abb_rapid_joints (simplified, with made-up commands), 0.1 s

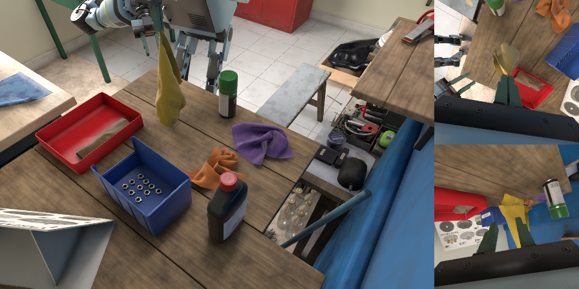R joints 85 18 -72 129 -160 81 55, 452 69 171, 66 54 -53, -63 77 0, 35. L joints 150 26 -107 67 118 -99 131, 582 202 352, 1 0 -100, 100 4 1, 1. Torso joints 402. Base. Camera 1253 670 750, -60 -26 -75, -39 92 -1
T_ROB_R: MoveAbsJ [85.0,18.3,-72.1,129.0,-160.5,80.9,55.5], v10, fine, tool0;
T_ROB_R: g_MoveTo 35.0;
T_ROB_L: MoveAbsJ [149.9,25.9,-107.3,67.2,117.7,-99.2,131.2], v10, fine, tool0;
T_ROB_L: g_MoveTo 1.4;
Set_torso [402.3];
Set_base [0.0,0.0,0.0];

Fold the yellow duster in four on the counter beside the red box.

T_ROB_R: MoveAbsJ [84.9,16.6,-72.5,127.8,-161.6,82.1,56.1], v80, fine, tool0;
T_ROB_L: MoveAbsJ [149.9,25.3,-108.0,65.7,117.9,-99.2,139.1], v60, fine, tool0;
T_ROB_L: g_MoveTo 0.2;
Set_base [0.1,-0.1,0.0];
